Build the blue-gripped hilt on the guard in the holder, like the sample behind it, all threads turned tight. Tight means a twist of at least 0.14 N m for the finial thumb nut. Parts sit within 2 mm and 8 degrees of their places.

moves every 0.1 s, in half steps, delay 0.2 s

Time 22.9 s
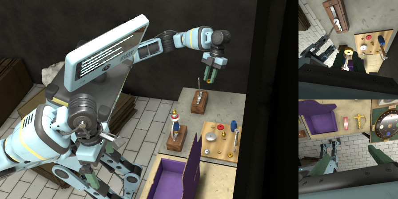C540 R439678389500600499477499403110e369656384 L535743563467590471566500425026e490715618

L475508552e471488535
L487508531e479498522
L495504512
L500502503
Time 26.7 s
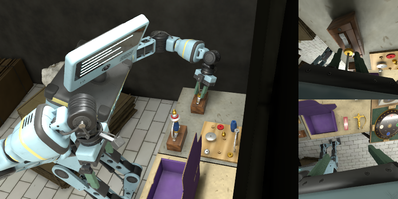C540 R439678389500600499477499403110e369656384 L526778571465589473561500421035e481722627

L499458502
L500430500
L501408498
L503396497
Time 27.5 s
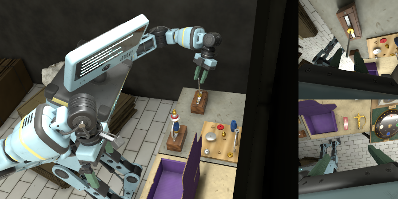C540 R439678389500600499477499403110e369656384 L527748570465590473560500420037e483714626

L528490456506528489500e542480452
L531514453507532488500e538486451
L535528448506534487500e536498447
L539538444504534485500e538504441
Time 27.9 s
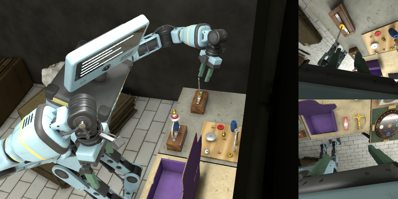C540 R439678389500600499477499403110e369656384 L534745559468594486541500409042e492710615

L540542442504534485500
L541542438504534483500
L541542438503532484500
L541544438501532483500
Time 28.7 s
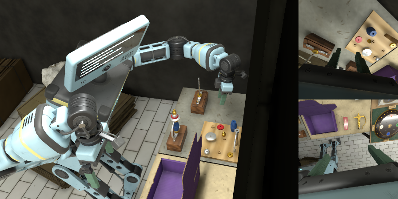C540 R439678389500600499477499403110e369656384 L551762534487599501494501400042e505714588

L538544441496532483500
L534544450496528486500
L523540462498518490500
L513528477498508496500
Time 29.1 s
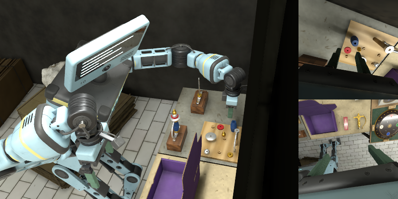C540 R439678389500600499477499403110e369656384 L560772522498600501471500404042e507718576

L506514492498502499500
L501506498
hold
hold
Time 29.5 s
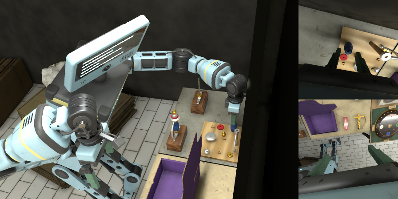C540 R439678389500600499477499403110e369656384 L562776519500600500467500406042e507720573

hold
L501516498
L501534498
L501542498
L500536500
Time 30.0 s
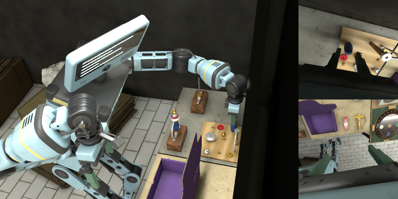C540 R439678389500600499477499403110e369656384 L562778519500600500467500406042e507722572

L500522500
hold
hold
L498500499500500500478
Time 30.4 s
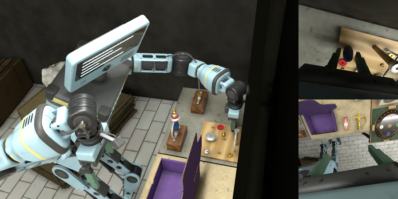C540 R439678389500600499477499403110e369656384 L562785519500600500467500406042e506724572

hold
hold
hold
hold
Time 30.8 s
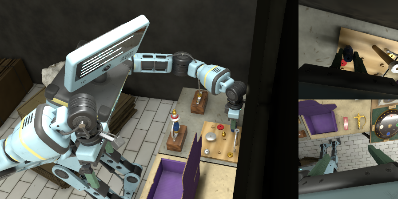C540 R439678389500600499477499403110e369656384 L562785518500600500467500406029e506724572

hold
L499476502
L499450504500502500500
L493430515500510500500
L480428530500518500500
L470432545500526500500e495468563
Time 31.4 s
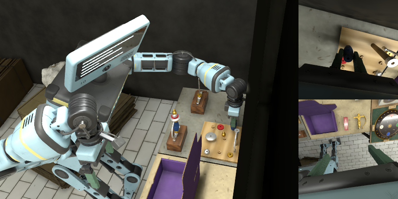C540 R439678389500600499477499403110e369656384 L561778519500600500466500406029e507720575

L464440556500532500500e489468574
L462446562500534503500
L461448563500534503500
L460444561500536500500
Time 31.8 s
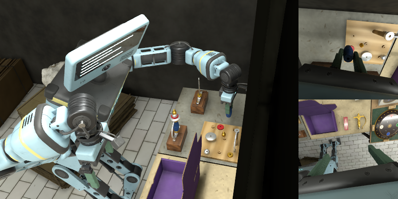C540 R439678389500600499477499403110e369656384 L553762531500600500444500417029e504714590

L460446561500536500500
L462444562502536501500
L462446562500534503500
L462450559500534503500
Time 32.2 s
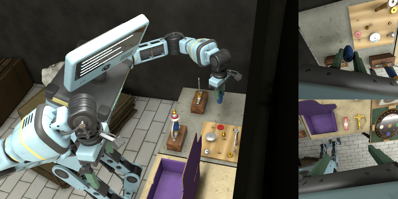C540 R439678389500600499477499403110e369656384 L546751543501600500426501432029e499710605

L459454562502534501500
L458458567500530500500
L459464565500524500500e457482555
L463478558499516502500
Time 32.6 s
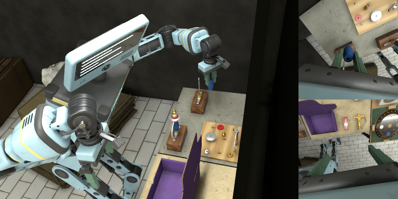C540 R439678389500600499477499403110e369656384 L537741556501600500412501453029e491707617

L470490545
L481500529502500501500
L494500513
hold
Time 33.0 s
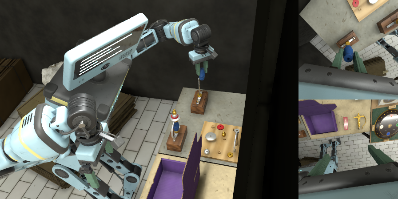C540 R439678389500600499477499403110e369655384 L529737568500600500408500462029e483705626

hold
L500500500
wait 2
L495500512
L489502522
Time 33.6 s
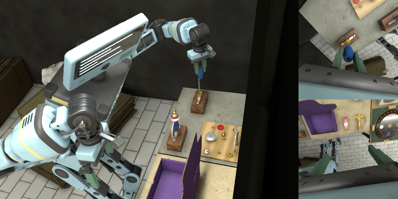C540 R439678389500600499477499403110e369655384 L529737569500600500408500462029e483705626

L489504520
L494506511
L499510504
L500516500
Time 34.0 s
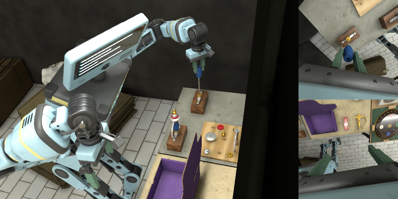C540 R439678389500600499477499403110e369655384 L527737572500600500408500462029e480706629

L500524500
L500532500
L500534500
hold
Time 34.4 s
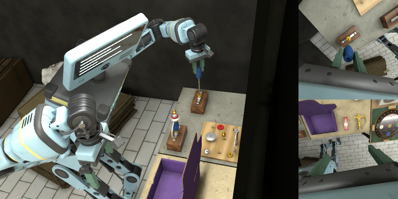C540 R439678389500600499477499403110e369655384 L527739572502600500408502462029e479706629

hold
hold
L500500500
L497500500
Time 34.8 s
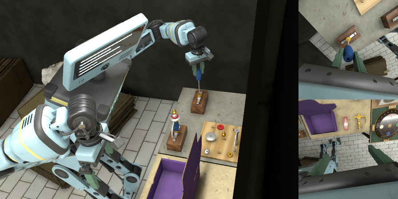C540 R440678389500600499477499403110e369655384 L527743572500600500408500462029e479707629

L500520500
L500544500
L500560500
L500564500
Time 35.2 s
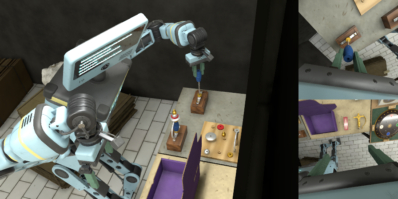C540 R439678389500600499477499403110e369655384 L527746572500600501408500462029e479709630

L500566500
L500564500
L500552500
L500540500
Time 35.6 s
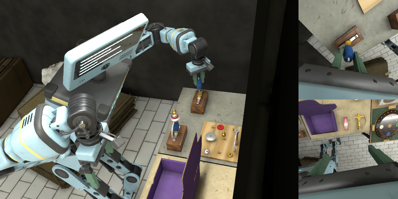C540 R439678389500600499477499403110e369655384 L527761572500600501408500462029e477713631

L500522500
hold
hold
L498502499499500502510
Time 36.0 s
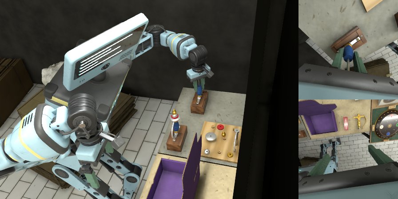C540 R439678389500600499477499403110e369655384 L527767572500600501408501462029e477715631

hold
L500500500
hold
L500494500
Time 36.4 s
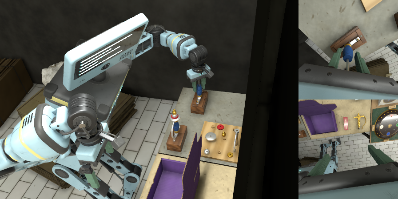C540 R439678389500600499477499403110e369655384 L527768572500600500408500462039e477715631

L500474500e500488503
L501448498e506476499
L502422494
L506410484501502498500
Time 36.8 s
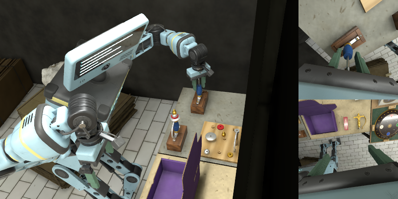C540 R439678389500600499477499403110e369656384 L527760572500600500408500462039e478712631

L511436462503516500500
L516476440506528502500
L520500423506536502500
L522512417506536502500
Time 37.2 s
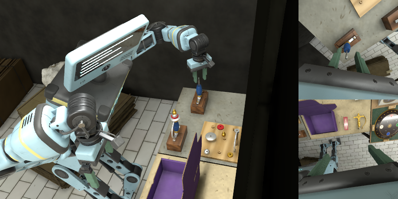C540 R439678389500600499477499403110e369656384 L529749565500600502404500472039e485709624

L523516415504536501500
L522516414506538499500
L522514414506538499500e542498423
L523516413506536499500e538496420
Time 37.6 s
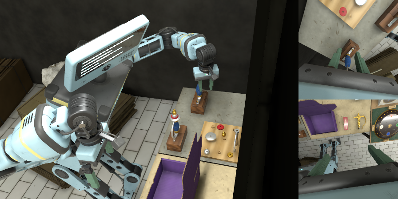C540 R439678389500600499477499403110e369656384 L534751546500600506400500500039e497711608

L524514414504536498500
L523516415504536498500
L524516414505536497500
L523516413505536497500
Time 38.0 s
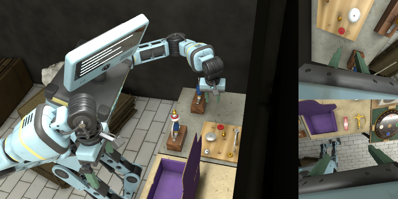C540 R439678389500600499477499403110e369655384 L540755527502599510404500527039e504710590

L523514413505536497500
L524514414504536495500
L524514414503536497500
L524514414503536497500e499492411
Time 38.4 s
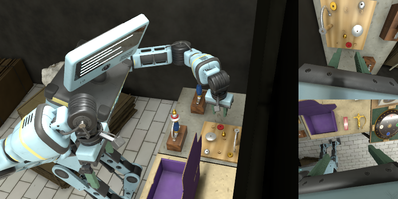C540 R439678389500600499477499403110e369655384 L545758508508599513415500552039e508711570

L524514414504536495500
L525518417504536495500
L520536428502530494500
L514560449501522496500
